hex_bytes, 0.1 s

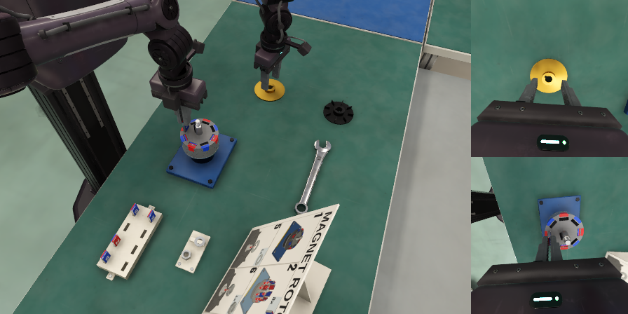R -128 672 577, 0 100 0, 93 0 -38, 4. L 90 766 800, 0 100 0, -57 0 -82, 48. Base. Camera 812, -1 82 57, 100 1 0

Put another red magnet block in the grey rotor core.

7FE80B83D800800800FEF800800800800800800900800800800
